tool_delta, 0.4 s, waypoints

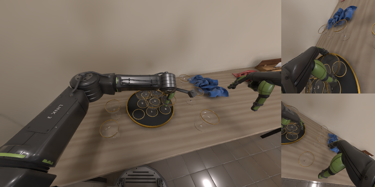R 407 276 259, 0 100 0, 0 0 100, 96, tips 15 -11 123, 24 105 124, 6 106 125, -10 40 66, -21 39 60. L 169 429 378, 0 100 1, -50 1 -87, 89, tips 15 4 124, 24 -101 125, 7 -100 125, -10 -43 56, -22 -42 51. Base. Head 0 45. Camera 543, 0 71 71, 100 0 0

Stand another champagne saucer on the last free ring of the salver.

R570518515500500501500t500499500i500500500m500500500r501500500l500500500 L453529457500500500507t500508499i499495499m500494500r500502507l501502504 B500500500
